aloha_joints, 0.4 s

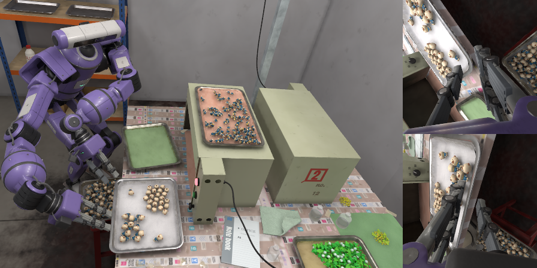R joints 86 71 -14 40 -77 77 -157, 816 -464 48, 53 55 -64, -45 -46 -77, 28. L joints 140 3 -88 62 -122 90 13, 667 -299 55, 67 14 -73, -71 -15 -69, 29. Torso joints 205. Camera 1351 -812 941, -40 68 -61, 80 59 13
[2.439, 0.058, -1.537, 1.089, -2.129, 1.573, 0.225, 0.23, 1.507, 1.237, -0.249, 0.692, -1.336, 1.351, -2.741, 0.22, 0.205]

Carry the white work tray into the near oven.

[2.424, 0.053, -1.548, 1.059, -2.138, 1.548, 0.211, 0.22, 1.528, 1.213, -0.262, 0.666, -1.349, 1.340, -2.752, 0.22, 0.205]
